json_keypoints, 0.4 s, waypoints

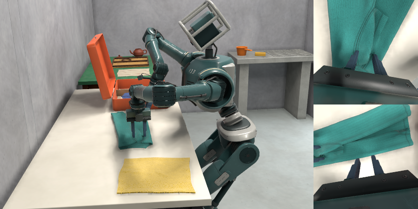R 335 -49 97, 34 2 -94, 6 -100 0, 33. L 385 153 29, 0 1 -100, -99 -11 -1, 41. Base. Camera 370 1760 688, -4 -95 -31, -100 5 -3
{"right": {"points": [293.7, -51.2, 209.4, 333.0, -22.5, 96.6, 336.5, -75.5, 96.8]}, "left": {"points": [384.9, 152.3, 149.2, 355.1, 149.9, 29.0, 415.8, 156.4, 29.4]}, "base": [0.0, 0.0, 0.000]}

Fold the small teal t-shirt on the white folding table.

{"right": {"points": [293.7, -51.1, 209.4, 333.0, -22.4, 96.5, 336.4, -75.4, 96.7]}, "left": {"points": [390.3, 152.9, 147.9, 370.2, 151.5, 27.8, 411.4, 155.9, 28.0]}, "base": [-0.1, 0.0, 0.000]}
